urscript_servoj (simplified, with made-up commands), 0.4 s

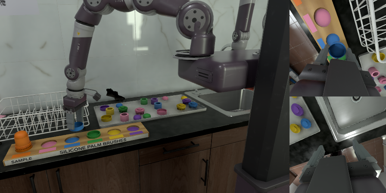R joints 12 9 51 114 -5 -1 5, 327 -244 200, 12 -3 -99, -21 -98 0, 94. L joints 57 64 11 84 2 11 -2, 318 579 92, 9 13 -99, 83 -55 1, 57. Torso joints 916. Base. Camera -492 553 451, 89 -32 -31, -34 -94 -2
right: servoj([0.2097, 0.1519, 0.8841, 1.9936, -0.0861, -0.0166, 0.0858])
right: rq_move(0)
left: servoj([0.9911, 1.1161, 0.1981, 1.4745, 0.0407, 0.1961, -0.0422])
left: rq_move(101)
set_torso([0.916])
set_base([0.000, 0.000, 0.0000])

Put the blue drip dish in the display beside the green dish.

right: servoj([0.2128, 0.1533, 0.8823, 1.9948, -0.0884, -0.0177, 0.0853])
left: servoj([1.0292, 1.2668, 0.1186, 1.2538, -0.0086, 0.3419, 0.0057])
left: rq_move(114)
set_base([0.000, 0.000, 0.0001])
